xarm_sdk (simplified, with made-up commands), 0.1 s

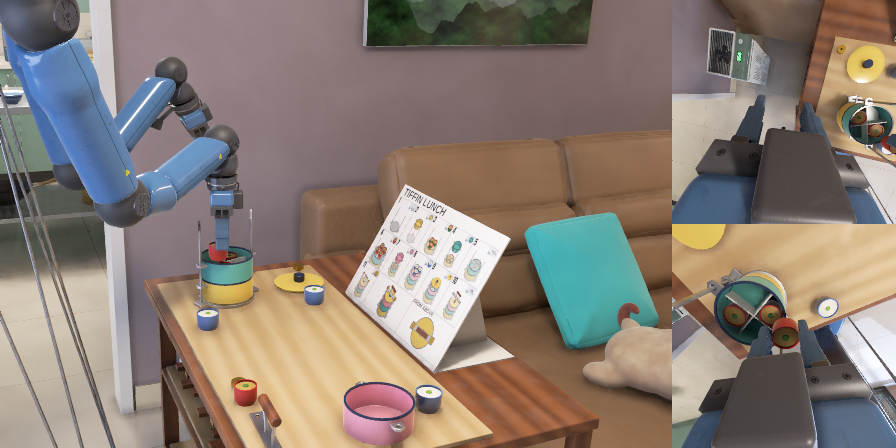R 439 88 971, 0 0 -100, -28 -96 0, 40. L 484 382 1108, 41 16 -90, 2 -99 -17, 51. Base. Camera 3 -1484 1539, 39 87 -31, 91 -40 3
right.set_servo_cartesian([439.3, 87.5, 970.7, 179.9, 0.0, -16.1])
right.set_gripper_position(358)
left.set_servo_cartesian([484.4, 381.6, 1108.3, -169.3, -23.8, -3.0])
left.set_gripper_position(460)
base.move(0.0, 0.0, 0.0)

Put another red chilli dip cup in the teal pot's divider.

right.set_servo_cartesian([440.2, 132.3, 971.4, 180.3, 0.0, -16.0])
right.set_gripper_position(286)
left.set_servo_cartesian([484.5, 381.4, 1108.3, -169.3, -23.8, -3.0])
base.move(0.1, 0.0, 0.0)
